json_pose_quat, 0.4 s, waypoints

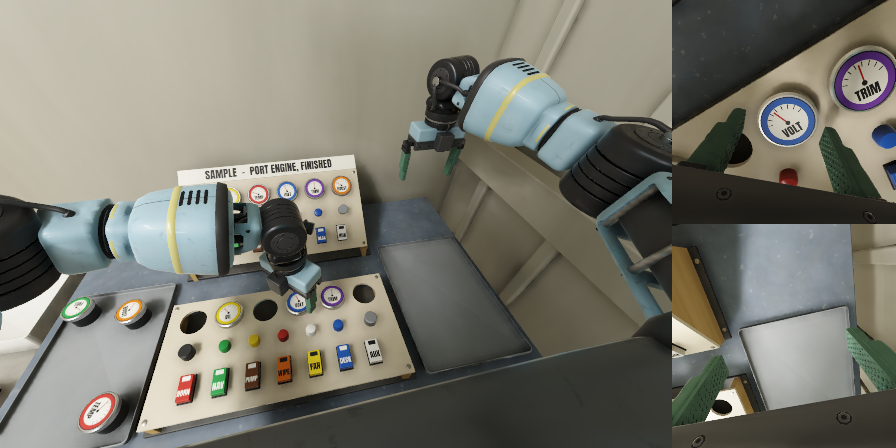R 605 -343 1091, 1 0 -100, -1 -100 0, 110. L 410 11 945, -1 0 -100, -70 -71 0, 70. Base. Head -11 44. Camera 117 -17 1430, 71 -14 -69, -20 -98 0
{"right": {"position": [0.605, -0.343, 1.091], "rotation": [0.000, 1.000, -0.007, 0.003], "gripper": 0.110}, "left": {"position": [0.410, 0.011, 0.945], "rotation": [0.001, 0.926, -0.379, -0.004], "gripper": 0.070}, "base": [0.000, 0.000, 0.000], "head": [-0.200, 0.762]}

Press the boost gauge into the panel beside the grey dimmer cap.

{"right": {"position": [0.605, -0.342, 1.090]}, "left": {"position": [0.435, 0.158, 0.959], "rotation": [0.003, 0.935, -0.354, -0.004]}, "head": [-0.200, 0.761]}
